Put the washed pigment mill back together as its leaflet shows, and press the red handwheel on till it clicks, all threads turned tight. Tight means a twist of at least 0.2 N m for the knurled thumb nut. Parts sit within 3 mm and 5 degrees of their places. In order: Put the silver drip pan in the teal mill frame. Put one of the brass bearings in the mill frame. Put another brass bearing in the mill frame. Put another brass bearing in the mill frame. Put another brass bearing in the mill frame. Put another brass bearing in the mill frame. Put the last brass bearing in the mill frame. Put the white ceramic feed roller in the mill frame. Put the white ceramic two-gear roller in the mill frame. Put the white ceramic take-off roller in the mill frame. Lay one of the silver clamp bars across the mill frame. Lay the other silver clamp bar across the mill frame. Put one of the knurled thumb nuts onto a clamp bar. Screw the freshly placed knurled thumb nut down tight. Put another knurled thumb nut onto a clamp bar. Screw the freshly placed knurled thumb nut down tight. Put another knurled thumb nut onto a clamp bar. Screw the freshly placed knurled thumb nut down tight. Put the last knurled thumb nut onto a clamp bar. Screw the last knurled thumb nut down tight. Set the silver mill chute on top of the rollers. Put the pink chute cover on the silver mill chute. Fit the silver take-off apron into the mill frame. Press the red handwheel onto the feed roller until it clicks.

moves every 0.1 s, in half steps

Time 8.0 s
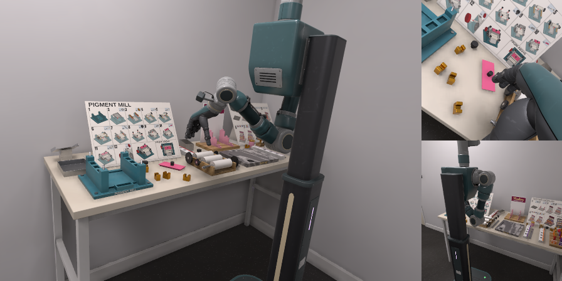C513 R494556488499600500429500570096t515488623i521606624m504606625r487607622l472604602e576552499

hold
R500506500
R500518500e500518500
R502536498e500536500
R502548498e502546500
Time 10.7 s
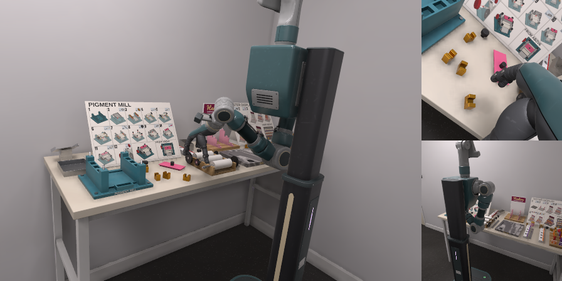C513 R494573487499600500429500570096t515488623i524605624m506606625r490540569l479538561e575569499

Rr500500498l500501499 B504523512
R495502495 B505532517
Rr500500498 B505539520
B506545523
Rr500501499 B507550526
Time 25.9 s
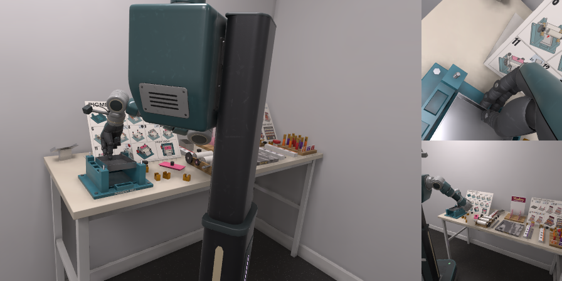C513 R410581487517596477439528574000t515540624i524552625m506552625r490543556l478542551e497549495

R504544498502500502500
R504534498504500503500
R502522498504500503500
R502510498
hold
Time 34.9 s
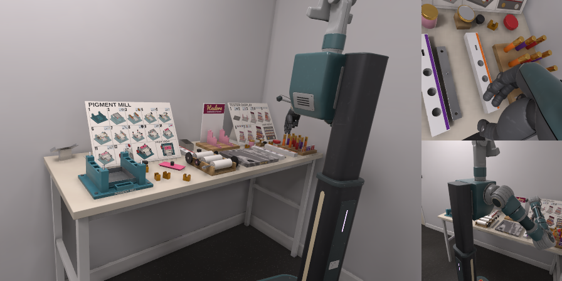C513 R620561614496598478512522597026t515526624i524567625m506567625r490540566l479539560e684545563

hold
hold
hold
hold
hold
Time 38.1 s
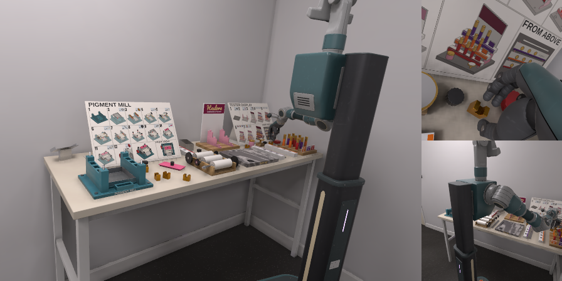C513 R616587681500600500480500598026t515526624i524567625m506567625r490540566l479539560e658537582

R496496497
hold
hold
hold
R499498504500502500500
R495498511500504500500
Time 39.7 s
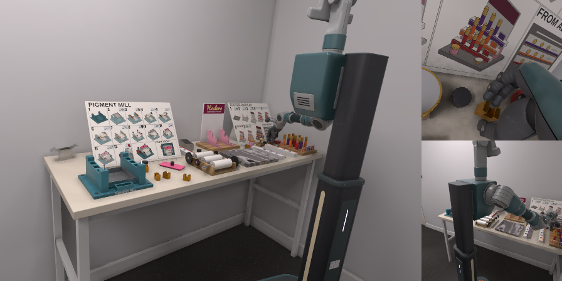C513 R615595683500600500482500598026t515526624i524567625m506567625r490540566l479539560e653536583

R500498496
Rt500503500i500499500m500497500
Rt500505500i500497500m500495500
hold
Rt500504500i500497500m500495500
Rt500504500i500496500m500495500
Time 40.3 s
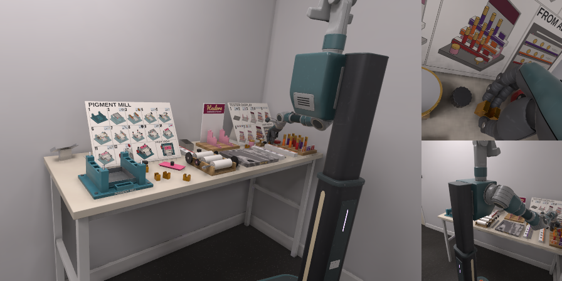C513 R615595683500600500482500598018t515531624i524565625m506563625r490540566l479539560e653536583

Rt500504500m500495500
Rt500499500i500496501m501500500
Ri500496501
Ri500495500m500501499
Ri500495500
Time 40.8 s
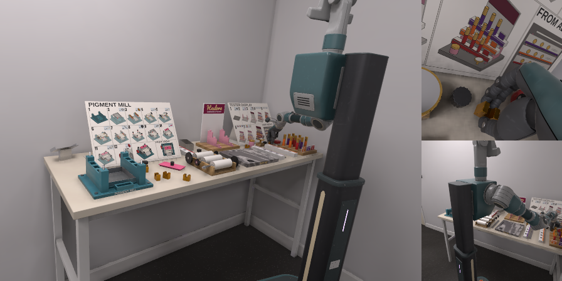C513 R615595683500600500482500598015t515530625i524559626m507561625r490540566l479539560e653536583

Rt500506499i499497499m499497499l500500499
Rt501512497i499497498m500495498r500501498l501500498
Rt502515496i499496498m500494498r500500497l501500497
Rt502513496i499495498r500500497
Ri499494498r500500497l501500497
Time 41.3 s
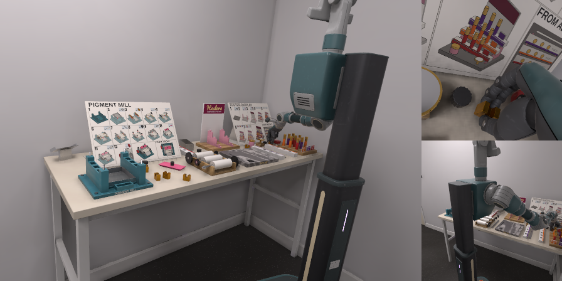C513 R615595683500600500482500598012t515533624i524559626m506560625r490540563l479539557e653536583

Rt501511497r500500497
Rr500500497l501501497
R500494496
R500482496r500501497l500500498
R500462498l500500498
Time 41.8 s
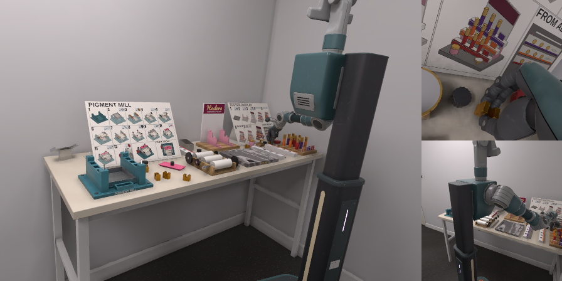C513 R615594683500600500482500598012t515533624i524559626m506560625r490540560l479540554e653536583

R498438498
R500420498r500501498l500501499e520478514
R498408498e520472516
R498402498
R491410489498496500500m499494498r499501499l500501499
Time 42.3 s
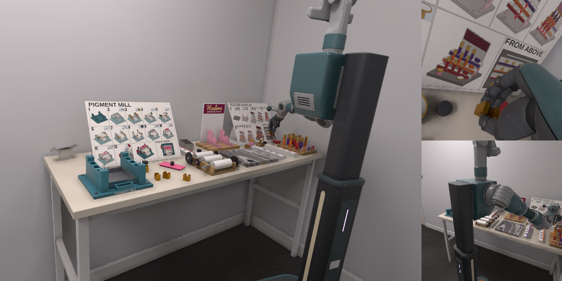C513 R615574683500600500482500598012t515533624i524559626m506560625r490541557l479540552e659532585

R486418482498492500500
R471440465498484500500
R458456451500478500500
R443478434498470500500
R436490423498464500500
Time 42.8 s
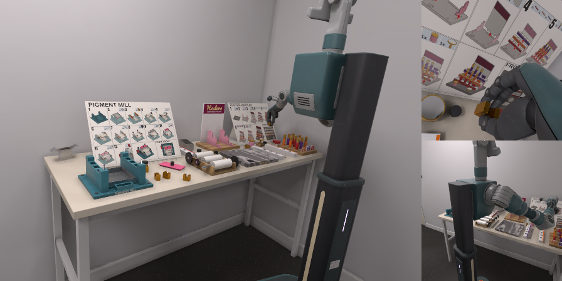C513 R606560674500600500466500594012t515532624i524559626m506559625r490542556l478541551e662531585

R431498418498462500500
R429498418498462500500
R429498418498462500500
R429500418498462498500
R431498418498462498500
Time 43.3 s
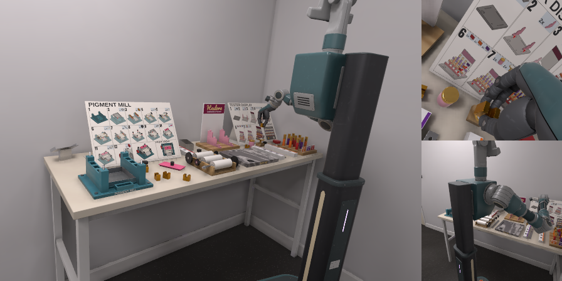C513 R589560653501600499437502577012t515532624i524559626m506559625r490542556l478541551e662536582

R431498418498462500500
R431498418498462500500e484506500
R429498416498462500500
R429496418498462500500
R429498418498462498500
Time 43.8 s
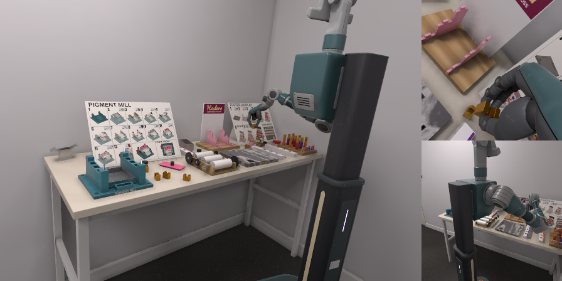C513 R571560632503600499414503551012t515532624i524559626m506559625r490542556l478541551e657539581

R429498418498462498500
R431496418498462500500
R436496423498464500500
R443498431500468500500
R453498445500474500500
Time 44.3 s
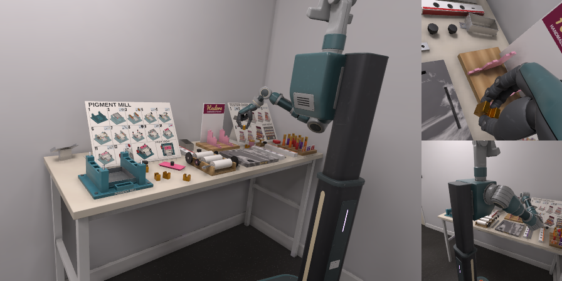C513 R554560613504600499402505521012t515532624i524559626m506559625r490542556l478541551e646540581

R467500460500482500500
R483498478500490498500
Rt500511497m500494497r500501499l500501500
R500498498500500500500
hold
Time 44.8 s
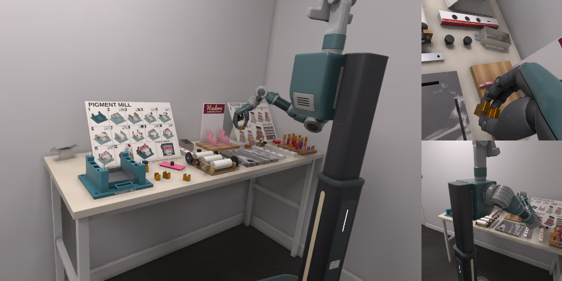C513 R550560607505600499401506512012t515532624i524559626m506559625r490543556l478542551e643540581

B500501501
B501505506
B502512515
B503522527
B503531539
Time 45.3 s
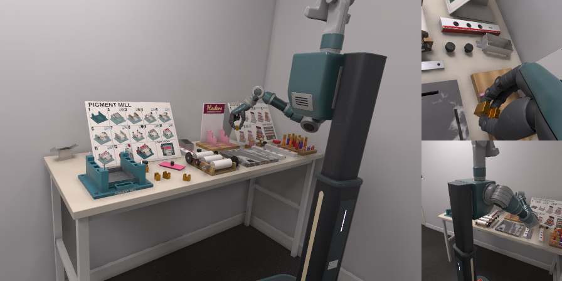C513 R541560604505600499401505509012t515532624i524558625m506559625r490543556l478542551e634540581

B504540550
B504546559
R500498496 B505553566
B505557572
B505561577
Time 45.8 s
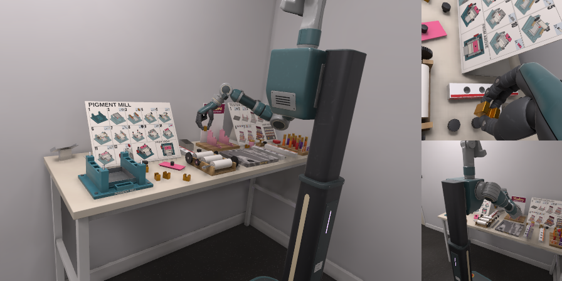C513 R499560581505600500401505490012t515532624i524558625m506559625r490543556l478542551e590540574

B504564581
B504566583
B505566583
B505564582
B505561578
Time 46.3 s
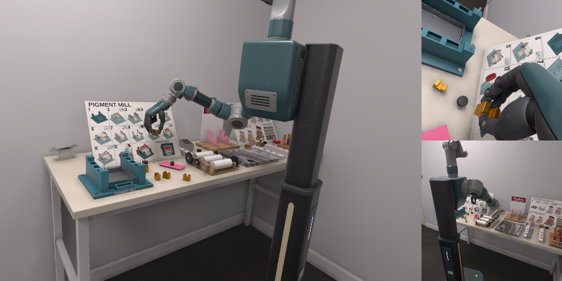C513 R440560524505600502409505459012t515532624i524558625m506559625r490543556l478542551e534540550

B504557573
B504552566
B504546558
B504539549
B504531539
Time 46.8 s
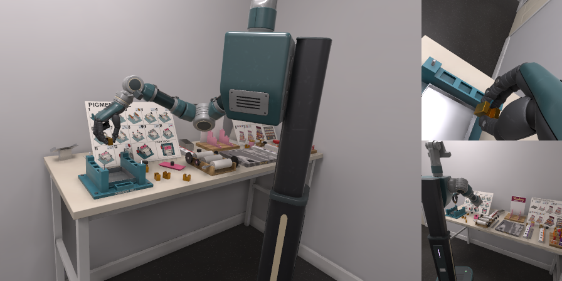C513 R412560473504600503421505439012t515532624i524558625m506559625r490543556l478542551e497540521

B503523529
B502513517
hold
hold
hold
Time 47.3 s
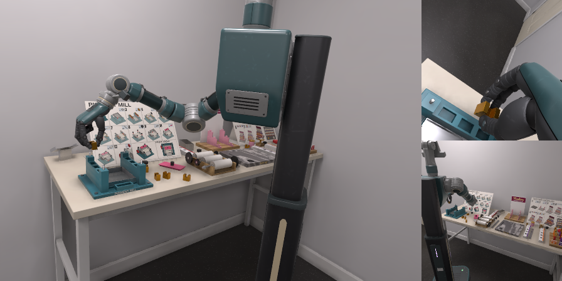C513 R407560460504600503425505435012t515532624i524558625m506559625r490543556l478542551e489540512

hold
hold
hold
hold
hold
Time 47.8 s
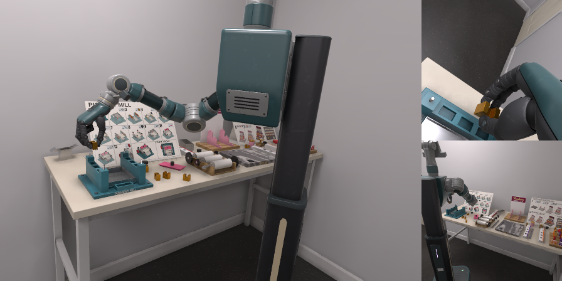C513 R406560461504600503425505435012t515532624i524558625m506559625r490543556l478542551e489540512

hold
R502504504500502500500
R503514510
R505528511500502500500
R505540509500502500500
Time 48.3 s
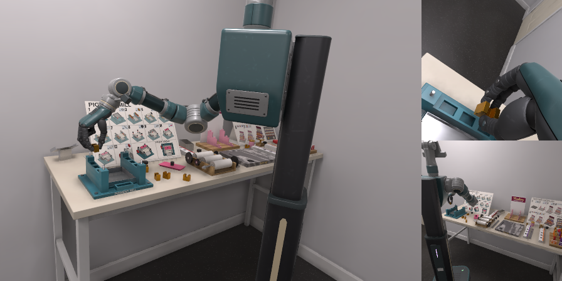C513 R407564463504600503424505436012t515532624i524558625m506559625r490543556l478542551e490541513

R504548503
R502550500
R502544498
R502532498
R504518498
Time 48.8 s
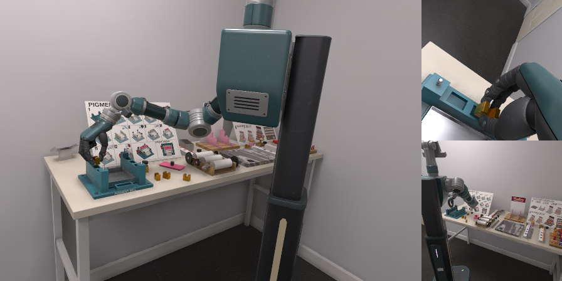C513 R407575464504600503423505436012t515532624i524558625m506559625r490543556l478542551e494545512

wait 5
R500498500
hold
hold
R502500498
hold
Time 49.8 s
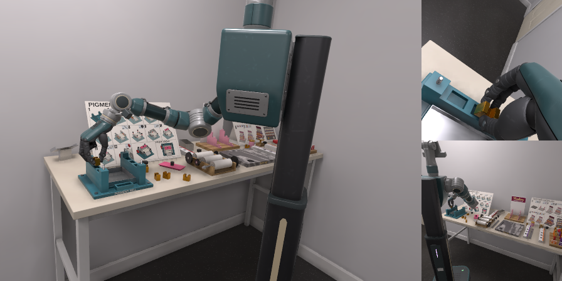C513 R407575464504600503423505436012t515532624i524558625m506559625r490543556l478542551e495545512

R502500498500502502500
R503502496501506506500
R505506495501508512500
R503508496501506510500
R502506498
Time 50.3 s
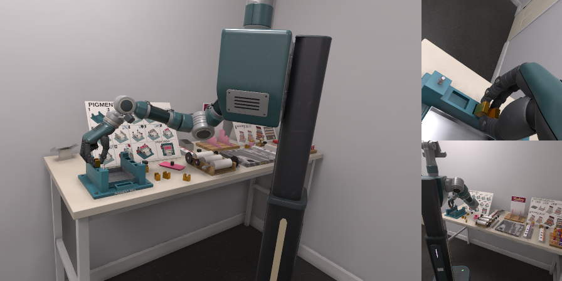C513 R407577464499600504420501439012t515532624i524558625m506559625r490543556l478542551e498547513

R500506496
R501508496
R501508496
R502508498
hold
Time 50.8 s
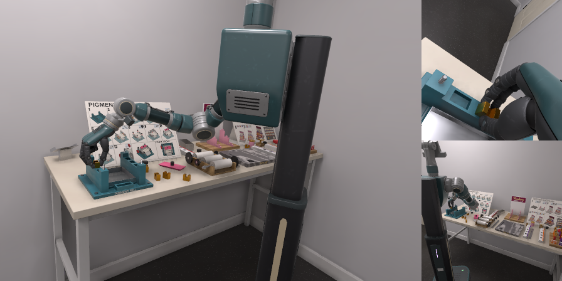C513 R407579464498600503420500440011t515532624i524558625m506559624r490543556l478542551e498548512

Rt499512497i499496499
hold
hold
R502504498t500506498i500498499m500497498
Rt501500500i501500500m500499500
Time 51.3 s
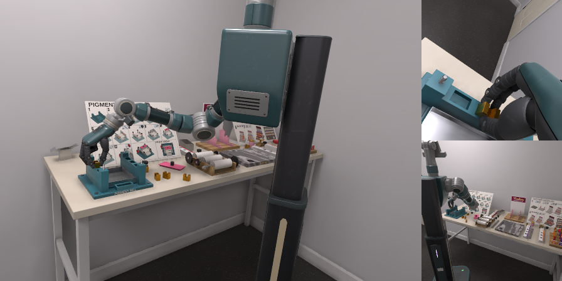C513 R407579463498600503420500440012t515532625i524558625m506559624r490543556l478542551e498548512

Rt500499500i500501500m500501500
Rt500499500i500502500m500502500
Rt500499499i500503500m500503500
Rt500498499i500504500m500504500
Rt500494499i500511500m500509501r500499504l501498502
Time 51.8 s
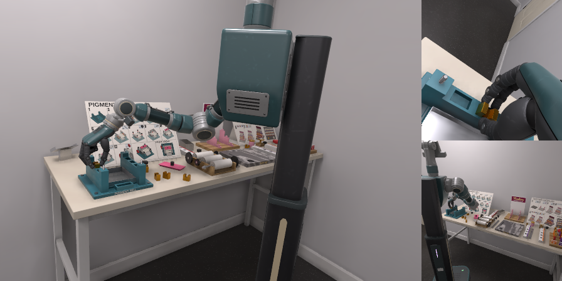C513 R407579463498600503420501440018t515528624i524561625m506560623r490543556l478542551e498548512

Rt500496500i500511500m500511502l500499503
Ri500507500m500508502r500498507l501498505
Ri500501500m500502500
Rm500499500r500500504l500500502
Ri500498500r500500502l500500502
Rr500500502
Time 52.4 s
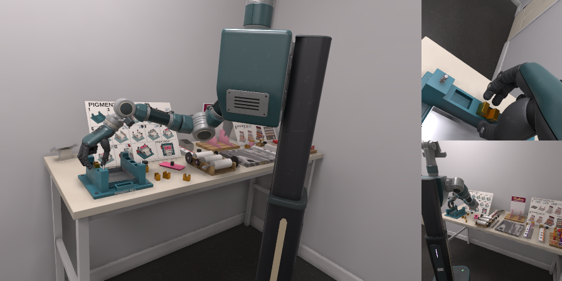C513 R407579464498600503420501440029t515525624i524569625m506569625r490541564l478540557e498548512

hold
Rr500500502l501500501
R502492498r500499501l501500501
R502482498
R502472500500498500500l500499501
R506464501500496500500
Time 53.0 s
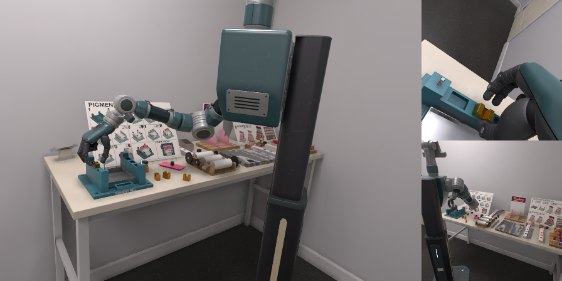C513 R407575464498600503421501439029t515525624i524568625m506569625r490540566l479539559e498547513

R515462504500490500500t500495500i500505500m500505500
R523468509500482500500
R532478516498472500500t500496500
R539488519498466498500m500501500
R545496521500462498500
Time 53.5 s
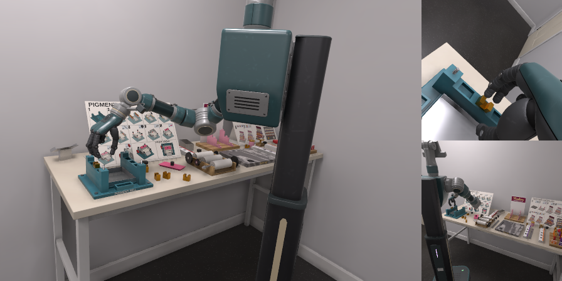C513 R415569468498600502436500423038t515520624i524573625m506574625r490540566l478539559e500544519

R545500521500462498500
R547500520498462498500
R547500522498462498500
R545500523500460498500
R545500521500460498500
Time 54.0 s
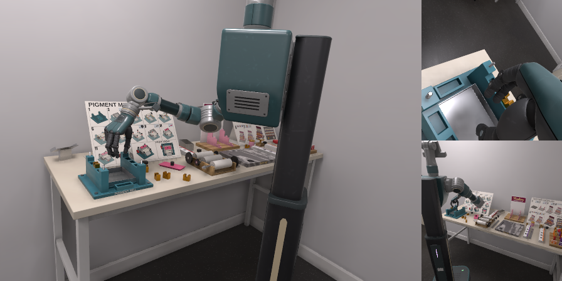C513 R427570474498600501466500406038t515520624i524573625m506574625r490540566l478539559e505541526

R545498521500462498500
R547498522500462498500
R545498523500462498500
R545500521500462498500
R545500521500462498500
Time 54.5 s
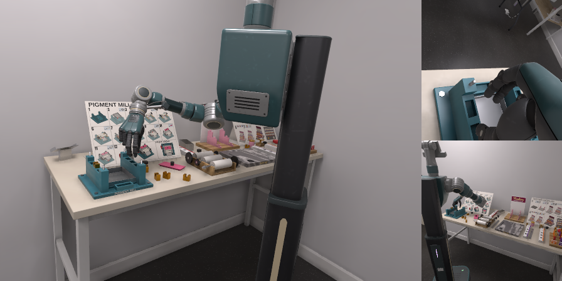C513 R437569479498600500497500400038t515520624i524573625m506574625r490540566l478539559e509539530

R547500520500460498500
R547498522500460498500
R545498521500462498500
R545500521500462498500
R545502521500462498500
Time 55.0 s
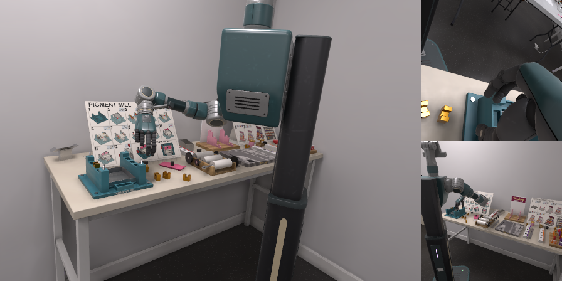C513 R450570486499600500535500406038t515520624i524573625m506574625r490540566l478539559e512536534

R541512519500466498500
R534528514500472498500
R525544509500480498500
R515558504502488500500
R508562501502494500500
